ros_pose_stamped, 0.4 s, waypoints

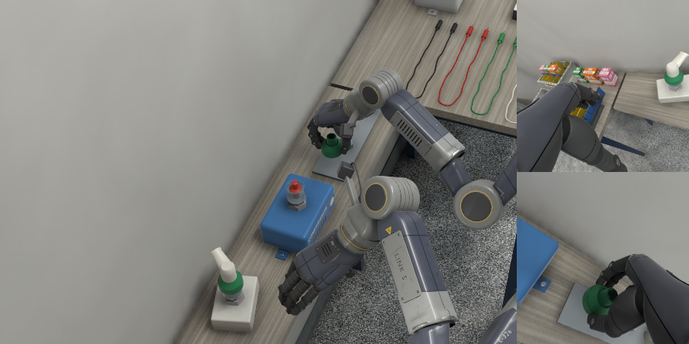R 603 -210 79, 0 0 -100, 98 -19 0, 42, tips 15 18 124, 24 74 125, 6 75 125, -9 40 60, -21 39 54. L 481 271 275, 7 -4 -100, -77 -63 -3, 96, tips 15 12 123, 21 -106 124, 4 -106 125, -13 -107 122, -28 -104 102. Base. Camera 185 1020 1497, 29 -59 -75, -94 -33 -11
right_pose: {position: {x: 0.6027, y: -0.2095, z: 0.0791}, orientation: {x: 0.772, y: 0.636, z: 0.000, w: 0.002}}
right_gripper: {position: 0.0416}
right_thumb: {thumb_x: 0.0148, thumb_y: 0.0177, thumb_z: 0.1245}
right_index: {index_x: 0.0239, index_y: 0.0735, index_z: 0.1254}
right_middle: {middle_x: 0.0062, middle_y: 0.0749, middle_z: 0.1248}
right_ring: {ring_x: -0.0095, ring_y: 0.0401, ring_z: 0.0598}
right_little: {little_x: -0.0207, little_y: 0.0393, little_z: 0.0542}
left_pose: {position: {x: 0.4809, y: 0.2708, z: 0.2749}, orientation: {x: 0.903, y: -0.427, z: 0.041, w: 0.005}}
left_gripper: {position: 0.0960}
left_thumb: {thumb_x: 0.0150, thumb_y: 0.0120, thumb_z: 0.1231}
left_index: {index_x: 0.0211, index_y: -0.1056, index_z: 0.1242}
left_middle: {middle_x: 0.0040, middle_y: -0.1062, middle_z: 0.1253}
left_ring: {ring_x: -0.0126, ring_y: -0.1069, ring_z: 0.1215}
left_little: {little_x: -0.0282, little_y: -0.1044, little_z: 0.1022}
base: {forward: 0.0000, left: 0.0000, turn_left: 0.000}

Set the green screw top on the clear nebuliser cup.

right_pose: {position: {x: 0.6089, y: -0.1968, z: 0.1491}, orientation: {x: 0.576, y: 0.818, z: 0.000, w: 0.001}}
right_gripper: {position: 0.0269}
right_thumb: {thumb_x: 0.0160, thumb_y: 0.0345, thumb_z: 0.1215}
right_index: {index_x: 0.0227, index_y: 0.0642, index_z: 0.1235}
right_middle: {middle_x: 0.0061, middle_y: 0.0674, middle_z: 0.1230}
right_ring: {ring_x: -0.0100, ring_y: 0.0415, ring_z: 0.0566}
right_little: {little_x: -0.0205, little_y: 0.0393, little_z: 0.0536}
left_pose: {position: {x: 0.4808, y: 0.2703, z: 0.2748}, orientation: {x: 0.903, y: -0.427, z: 0.041, w: 0.004}}
base: {forward: -0.0004, left: -0.0001, turn_left: 0.000}
